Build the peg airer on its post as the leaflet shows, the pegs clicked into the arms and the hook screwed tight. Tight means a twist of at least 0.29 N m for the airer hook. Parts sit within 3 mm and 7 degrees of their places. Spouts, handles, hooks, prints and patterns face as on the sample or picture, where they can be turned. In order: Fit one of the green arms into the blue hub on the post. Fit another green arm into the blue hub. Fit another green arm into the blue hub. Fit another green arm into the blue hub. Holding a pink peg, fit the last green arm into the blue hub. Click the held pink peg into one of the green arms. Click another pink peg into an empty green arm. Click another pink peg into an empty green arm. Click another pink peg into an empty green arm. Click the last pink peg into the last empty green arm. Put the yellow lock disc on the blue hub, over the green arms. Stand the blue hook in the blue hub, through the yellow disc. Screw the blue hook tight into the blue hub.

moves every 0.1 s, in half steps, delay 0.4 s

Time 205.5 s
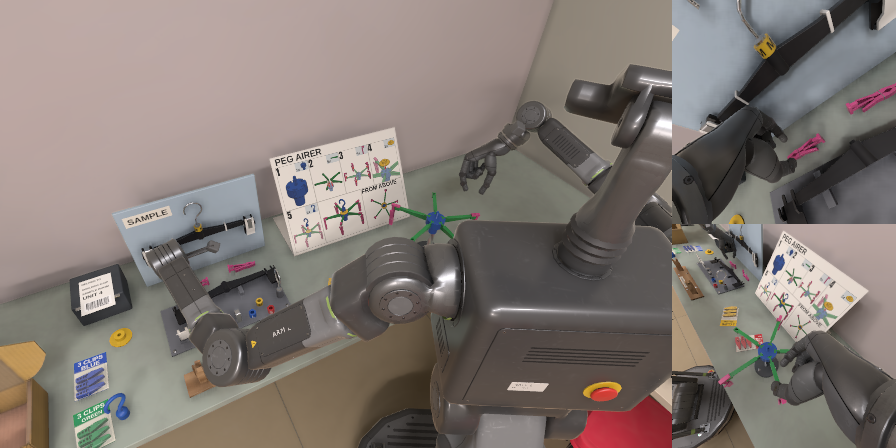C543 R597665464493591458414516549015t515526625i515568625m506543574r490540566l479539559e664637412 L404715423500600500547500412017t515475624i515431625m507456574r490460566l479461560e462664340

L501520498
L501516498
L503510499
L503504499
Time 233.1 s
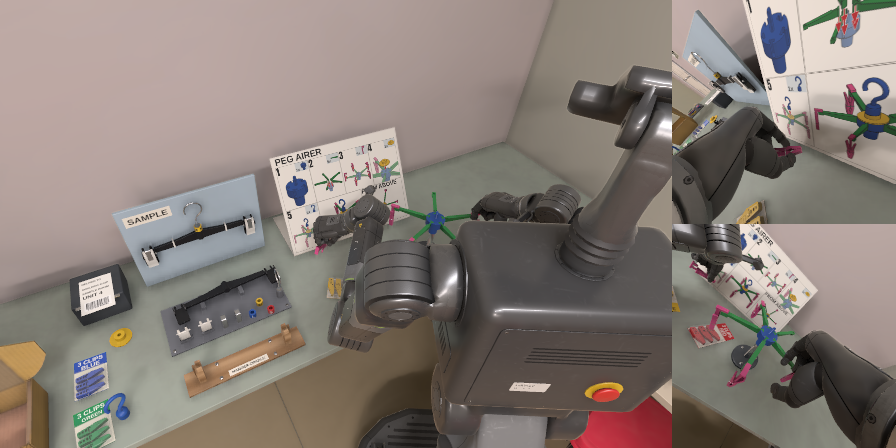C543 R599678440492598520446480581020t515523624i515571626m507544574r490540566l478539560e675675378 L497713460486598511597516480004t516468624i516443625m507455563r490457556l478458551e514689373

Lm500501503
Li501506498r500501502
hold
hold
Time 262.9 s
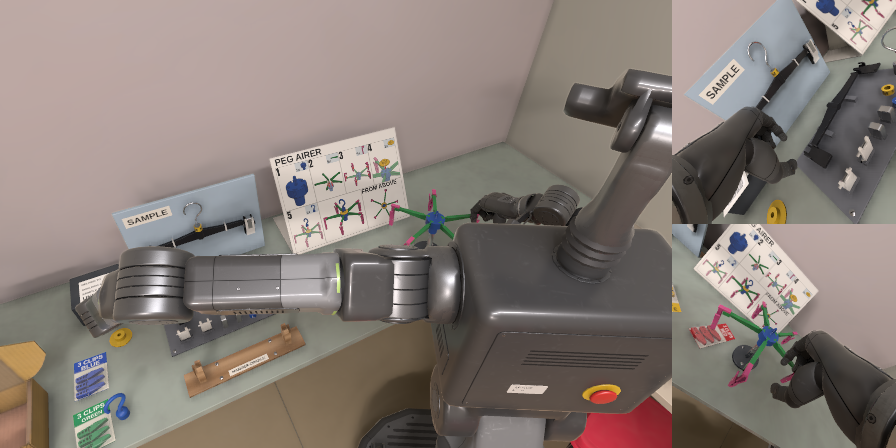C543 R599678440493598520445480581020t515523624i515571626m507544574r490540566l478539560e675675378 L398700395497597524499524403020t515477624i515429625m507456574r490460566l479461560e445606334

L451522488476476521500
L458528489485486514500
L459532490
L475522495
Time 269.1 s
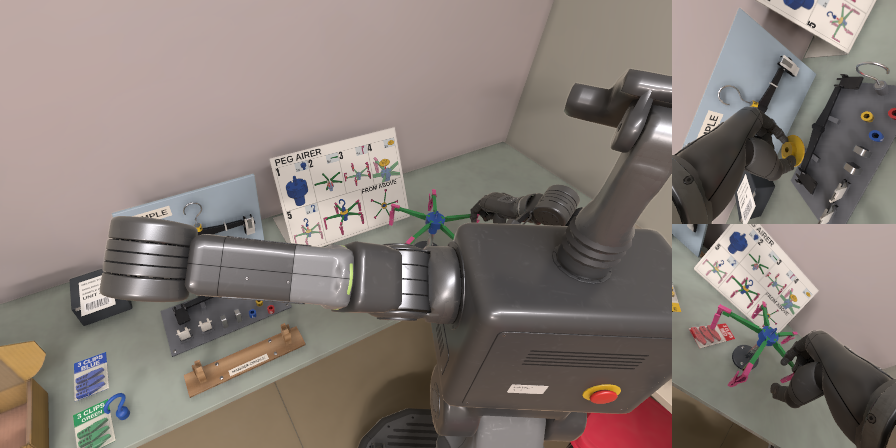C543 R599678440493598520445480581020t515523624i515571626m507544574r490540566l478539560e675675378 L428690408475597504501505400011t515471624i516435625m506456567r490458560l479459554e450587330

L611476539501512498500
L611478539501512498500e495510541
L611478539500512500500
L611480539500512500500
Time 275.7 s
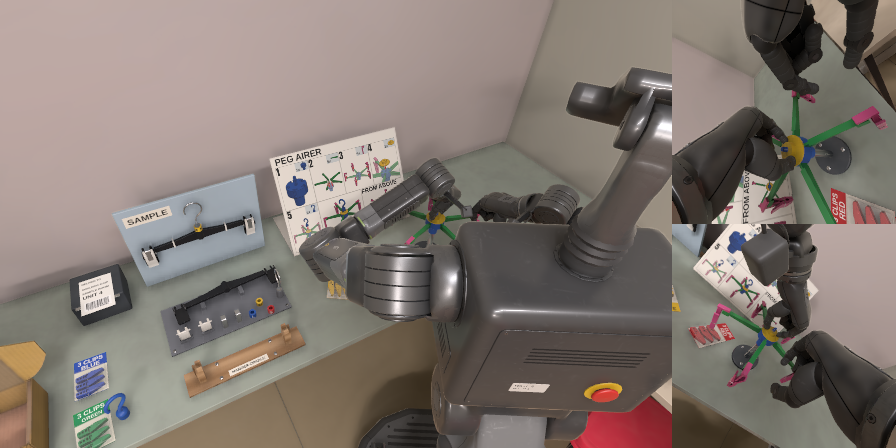C543 R599678440493598519445480581020t515523624i515571626m507544574r490540566l478539560e675675378 L576685461485597520423501437012t515472624i515434625m506457567r490458560l479459555e499664402

Lt501507500i500494500m500500502r500501503l500500502
Li500494500m500499503r500502503
Lt500502500i500497500m500500505r500501503l500500502
Li500499500
Lt500499500i500501500m500500503r500500502l500500501
L499496497i500502500r500500502l500500501
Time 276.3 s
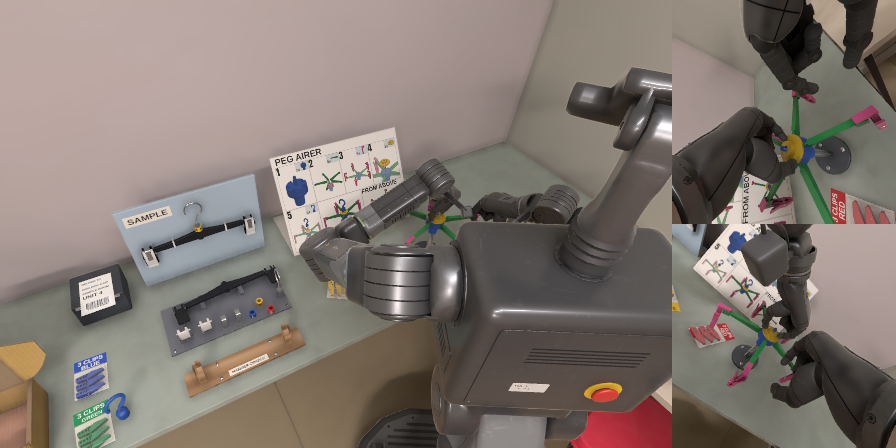C543 R599678440493598519445480581020t515523624i515571626m507544574r490540566l478539560e675675378 L576685461484597520423501437018t515476624i515429625m506457568r490458561l478460555e499664402

L500490496m500500501
L503478495l501501502
L505458491
L506444490500502500500
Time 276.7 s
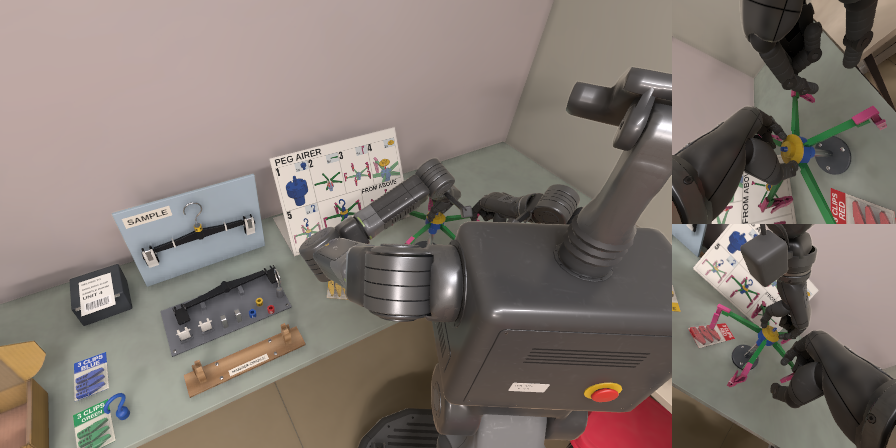C543 R599678440493598519445480581020t515523624i515571626m507544574r490540566l478539560e675675378 L576686461484597520423501437023t515479624i515426625m506456573r490460565l478460558e499664402

L499452490493508500500
L488472489486516501500
L466486478480524502500
L446490466479528504500
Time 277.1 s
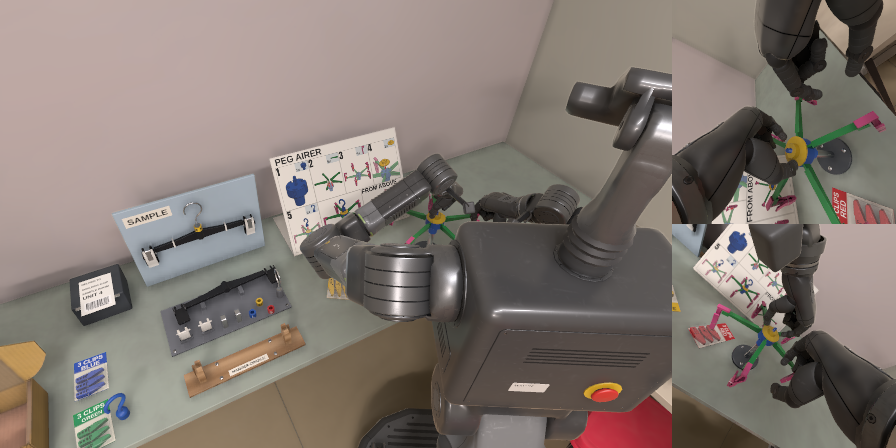C543 R599678440493598519445480581020t515523624i515571626m507544574r490540566l478539560e675675378 L576680460485597520423501437022t515479624i515427625m506457574r490460566l479460559e500663403

L425492454477530503500
L415496448478528501500
L407502441480526502500
L405504440482522503500
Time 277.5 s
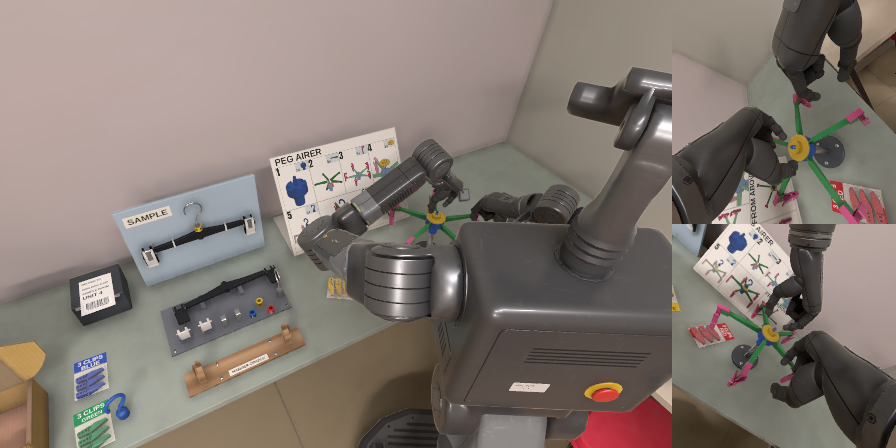C543 R599678440493598519445480581020t515523624i515571626m507544574r490540566l478539560e675675378 L573676457485598512416494446022t515479624i515427625m506457574r490460566l479461560e498659405

L403506439482520503500
L405506440483520502500
L403508439485518503500
L402508438485518503500
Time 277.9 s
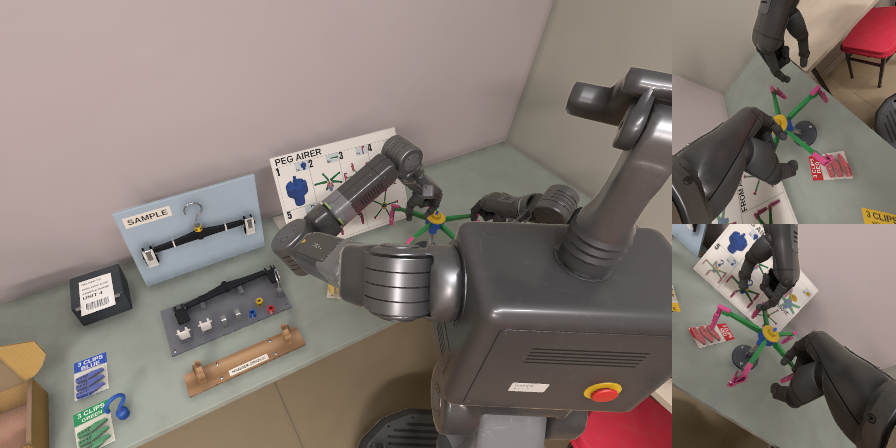C543 R599678440493598519445480581020t515523624i515571626m507544574r490540566l478539560e675675378 L556675446485599502407487464022t515479624i515427625m506457574r490460566l479461560e485656399

L403510439486516504500
L405508440486516504500
L405510440487516502500
L402510441486516501500
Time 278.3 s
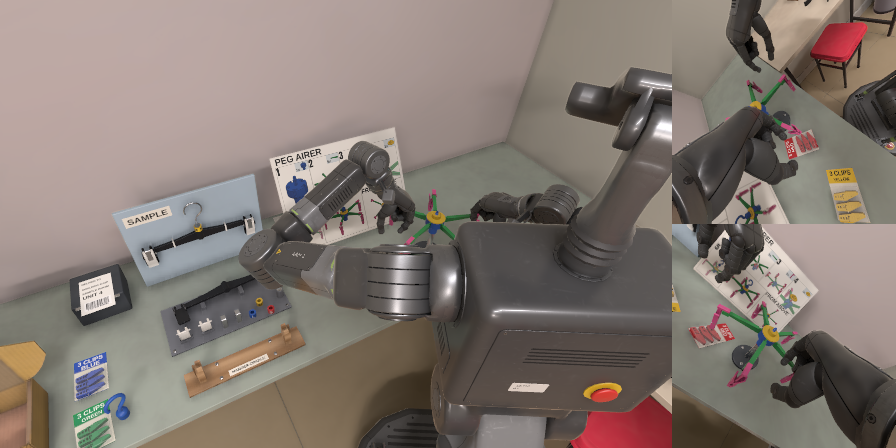C543 R599678440493598519445480581020t515523624i515571626m507544574r490540566l478539560e675675378 L540676435484599495404483477022t515479624i515427625m506457574r490460566l479461560e470653388

L405510440487516502500
L405510440486516504500
L405512440487516502500
L411510446487514502500
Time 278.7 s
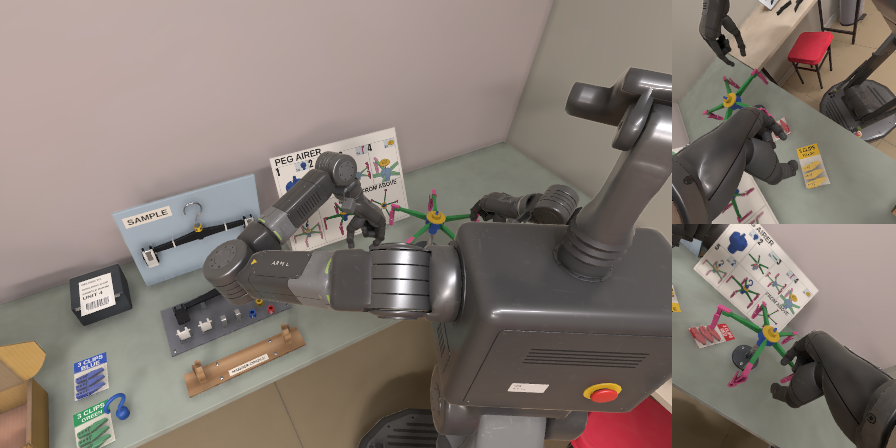C543 R599678440493598519445480581020t515523624i515571626m507544574r490540566l478539560e675675378 L521679423482598488403480489022t515479624i515427625m506457574r490460566l479461560e458646373

L442506464
L477500484
hold
hold
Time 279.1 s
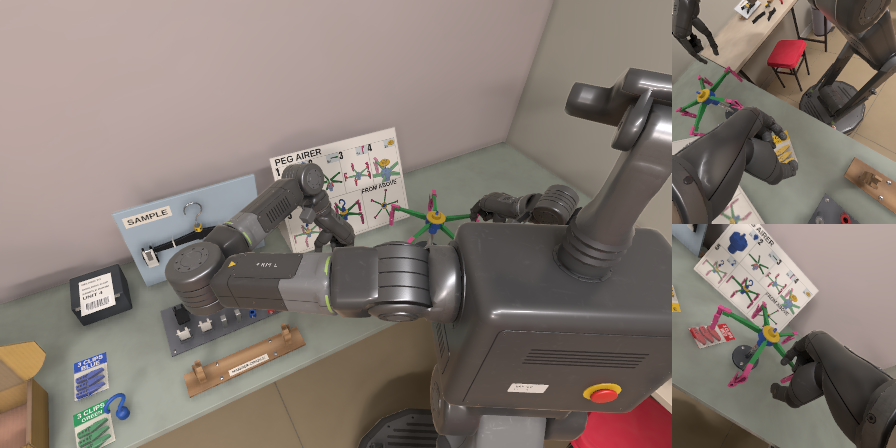C543 R599678440493598519445480581020t515523624i515571626m507544574r490540566l478539560e675675378 L499681409479596481402479503022t515479624i515427625m506457574r490460566l479461560e448633359

hold
hold
hold
L504500500
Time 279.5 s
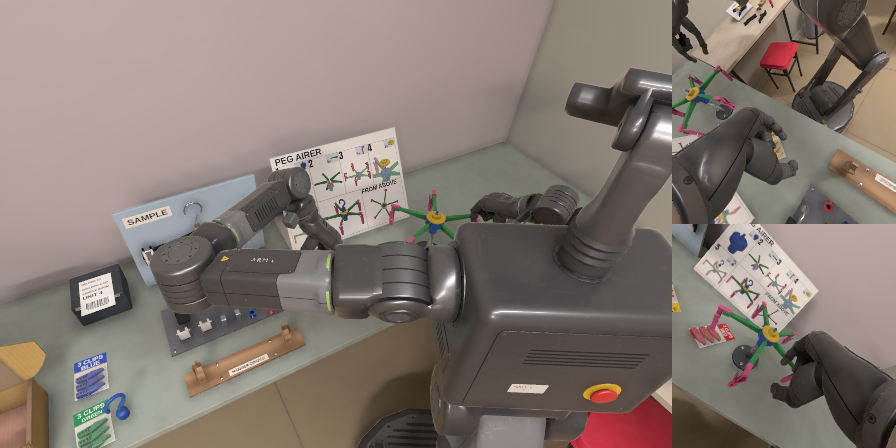C543 R599678440493598520445480581020t515523624i515571626m507544574r490540566l478539560e675675378 L494682406478595480402479506022t515479624i515427625m506457574r490460566l479461560e446624354

hold
hold
L502498501
hold
hold
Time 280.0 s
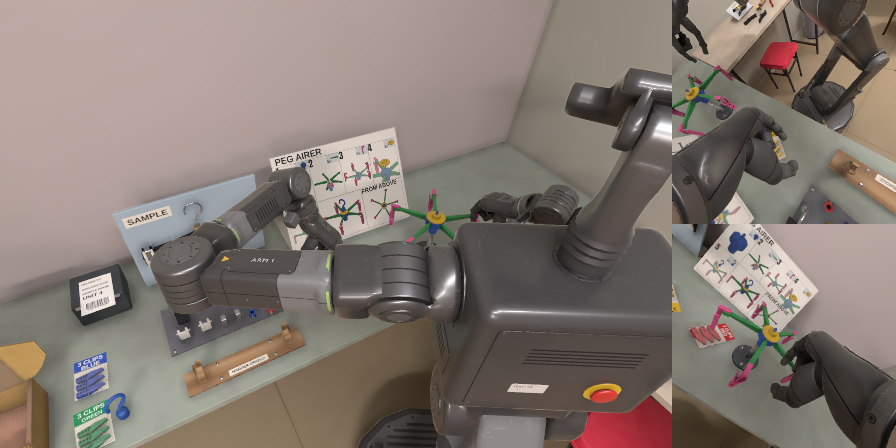C543 R599678440493598520445480581020t515523624i515571626m507544574r490540566l478539560e675675378 L494682406478595479402479505022t515479624i515427625m506457574r490460566l479461560e446624354

L466504478496506502500
L428510456492512502500
L405512440489516503500
L403512439488516500500e501404475
L405512440487516502500
L404512442487514502500
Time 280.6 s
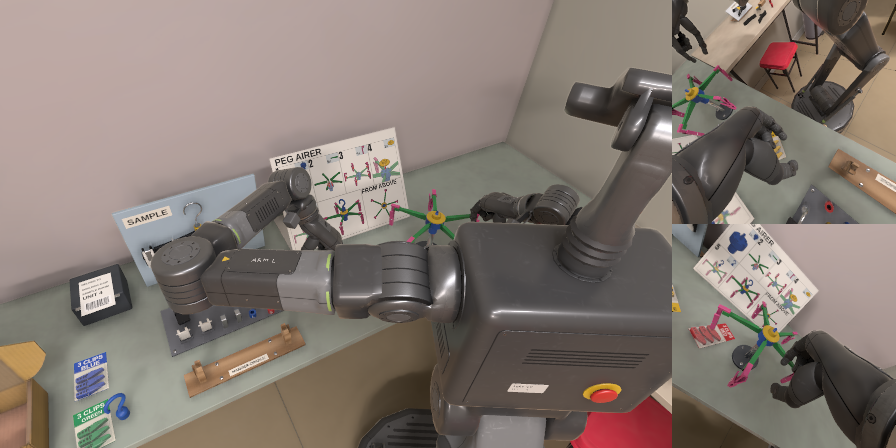C543 R599678440493598519445480581020t515523624i515571626m507544574r490540566l478539560e675675378 L493683405478595479403479507022t515479624i515427625m506457574r490460566l479461560e446623353

L405512440487514502500
L407512441487516502500
L407514441489516503500
L404514442487516502500
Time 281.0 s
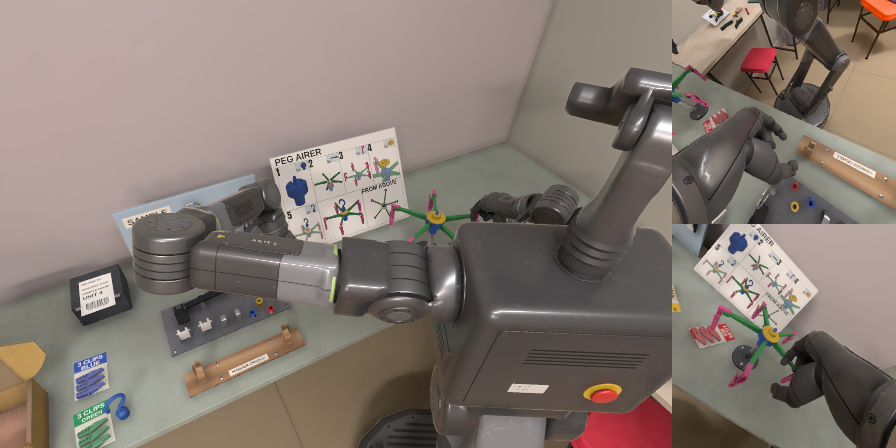C543 R599678440493598520445480581020t515523624i515571626m507544574r490540566l478539560e675675378 L474685393475593474404479519022t515479624i515427625m506457574r490460566l479461560e445604347

L406514443487516502500
L407514441486516504500
L407516441486518504500
L407516441486518504500
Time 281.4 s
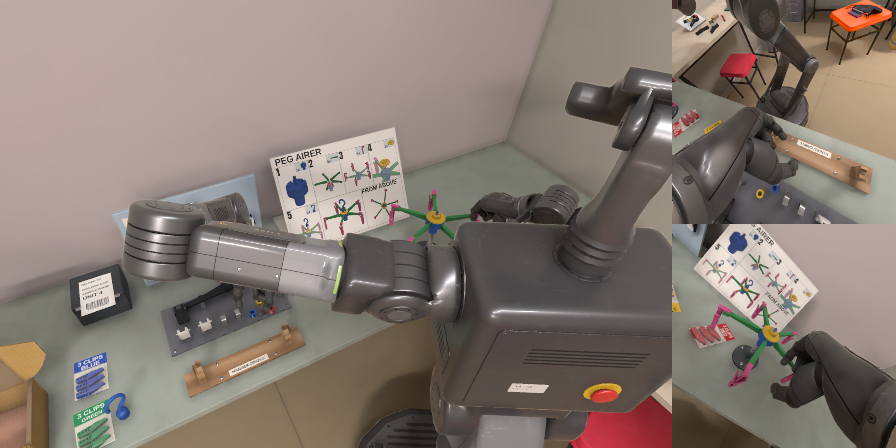C543 R599678440493598520445480581020t515523624i515571626m507544574r490540566l478539560e675675378 L457688383471591470406480529022t515479624i515427625m506457574r490460566l479461560e446596345

L408516444486520504500
L408516444485520503500
L409518442485520503500
L410520443482522503500
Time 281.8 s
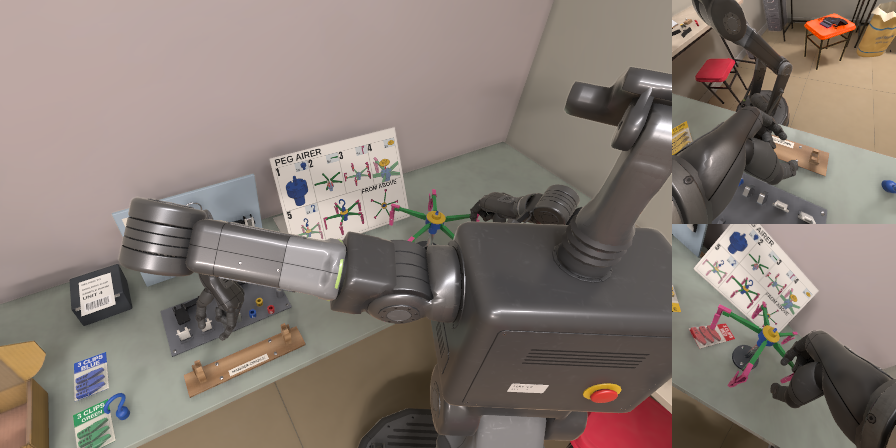C543 R599678440493598520445480581020t515523624i515571626m507544574r490540566l478539560e675675378 L438691371467588466410482540022t515479624i515427625m506457574r490460566l479461560e447595346

L411520446482524503500
L415520448479526504500
L426520452479528504500
L441522461478530506500
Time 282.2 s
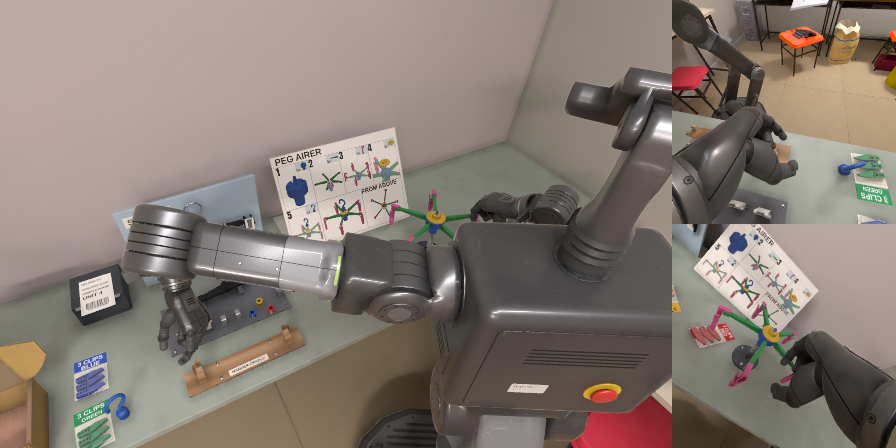C543 R599678440493598520445480581020t515523624i515571626m507544574r490540566l478539560e675675378 L417695357461584462417486554022t515479624i515427625m506457574r490460566l479461560e446600347

L463518476481526505500
L481512489484520504500
L495504497492512502500
L500500500495506501500
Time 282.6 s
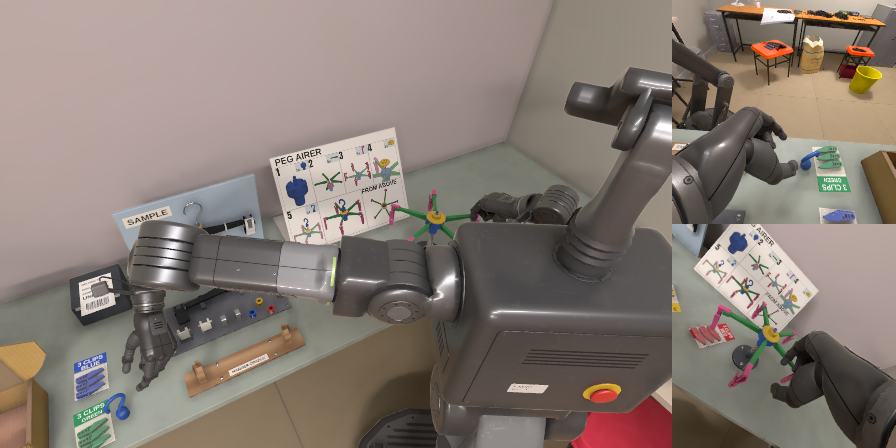C543 R599678440493598520445480581020t515523624i515571626m507544574r490540566l478539560e675675378 L400699346453578458428493569022t515479624i515427625m506457574r490460566l479461560e445609348

hold
L503500502
hold
hold
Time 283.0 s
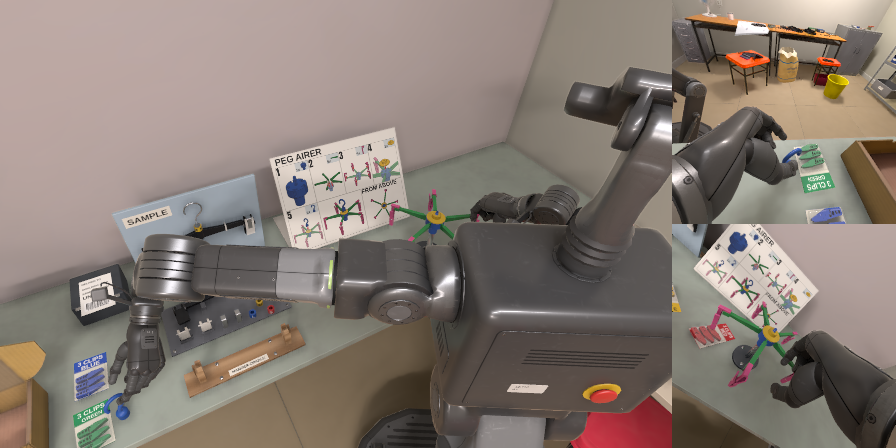C543 R599678440493598520445480581020t515523624i515571626m507544574r490540566l478539560e675675378 L394702343446572457438500578022t515479624i515427625m506457574r490460566l479461560e445615348

hold
hold
hold
L503496502
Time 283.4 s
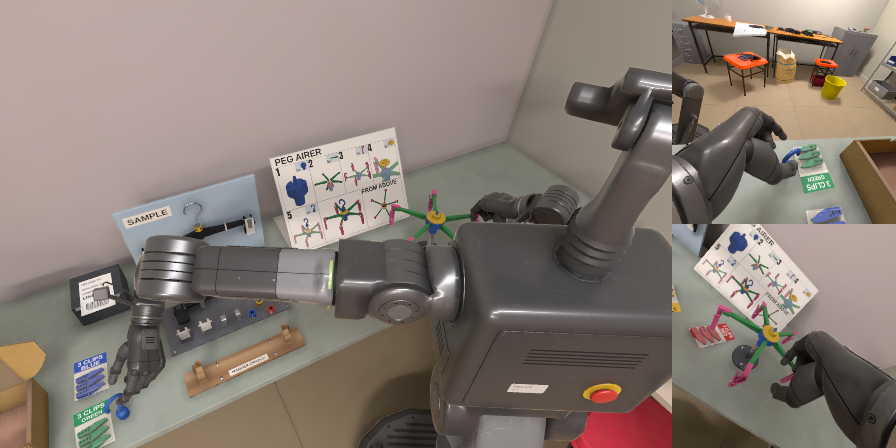C543 R599678440493598520445480581020t515523624i515571626m507544574r490540566l478539560e675675378 L394702342445572457439501579022t515479624i515427625m506457574r490460566l479461560e445615348

hold
hold
L502496501
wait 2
L502504501505502496500
L500514500507502492500
L501534498509502489500
L499552497509502489500
L499550497509502489500
L499536497508500491500
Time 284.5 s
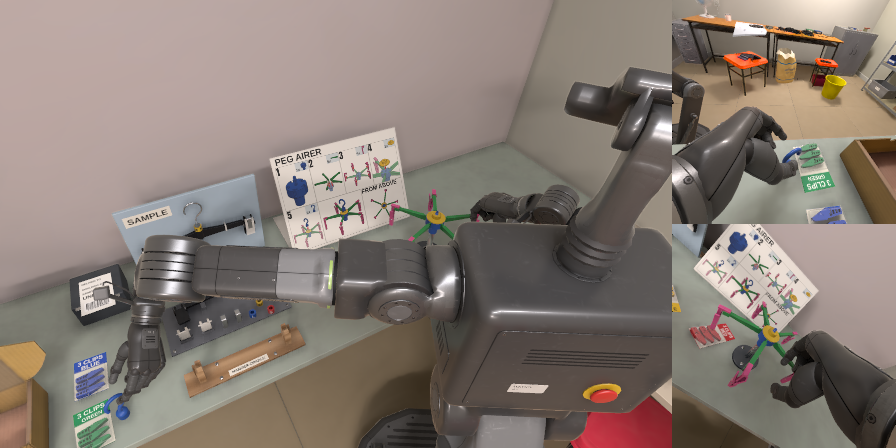C543 R599678440493598520445480581020t515523624i515571626m507544574r490540566l478539560e675675378 L394702343445572458439500579022t515479624i515427625m506457574r490460566l479461560e445615348

L501518498504500493500
hold
hold
L502498501
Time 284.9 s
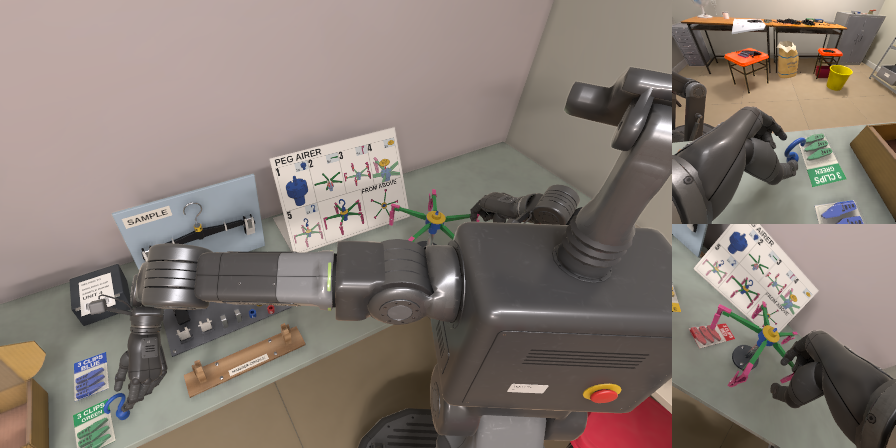C543 R599678440493598520445480581020t515523624i515571626m507544574r490540566l478539560e675675378 L394711342450579463440500580022t515479624i515427625m506457574r490460566l479461560e445620348

hold
L502498501
hold
L500500500
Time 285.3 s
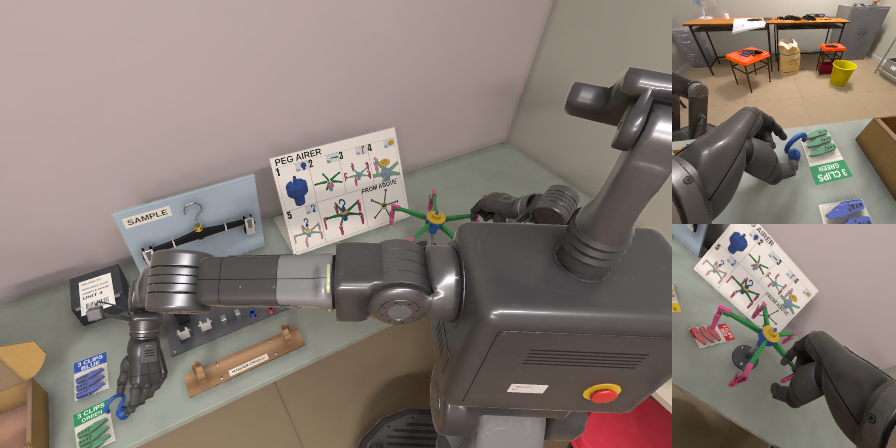C543 R599678440493598520445480581020t515523624i515571626m507544574r490540566l478539560e675675378 L394714342453581464440500580022t515479624i515427625m506457574r490460566l479461560e445623348

L499508497
L498516496
L496520495
L493518496502500501500
L496518495
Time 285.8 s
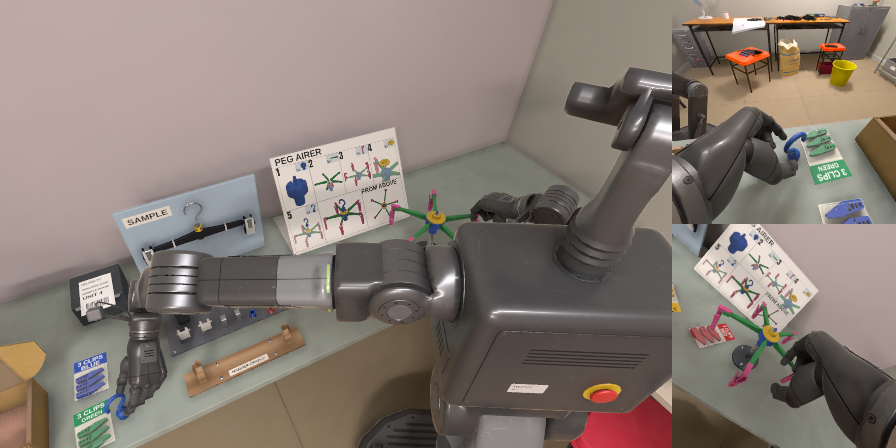C543 R599678440493598520445480581020t515523624i515571626m507544574r490540566l478539560e675675378 L393714342453581464440500580022t515479624i515427625m506457574r490460566l479461560e445623348

L496516495
L496516495
L495512497
L498508499
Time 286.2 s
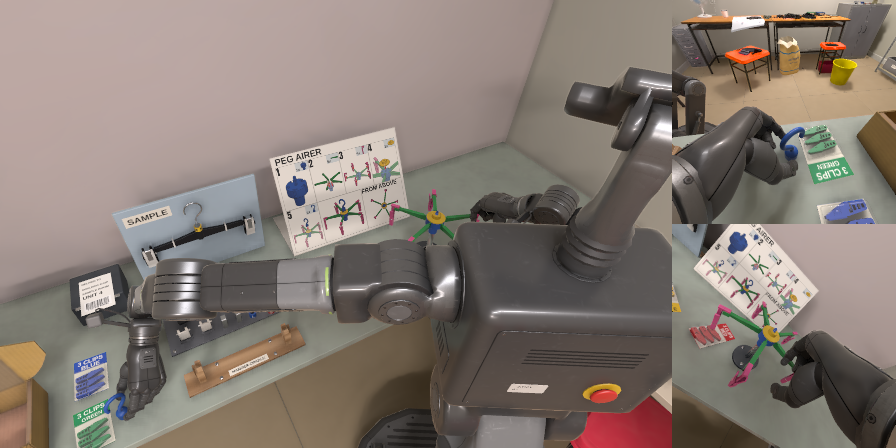C543 R599678440493598520445480581020t515523624i515571626m507544574r490540566l478539560e675675378 L392718341453581465440500580022t515479624i515427625m506457574r490460566l479461560e446627349

hold
hold
hold
Lt500496500i500505500
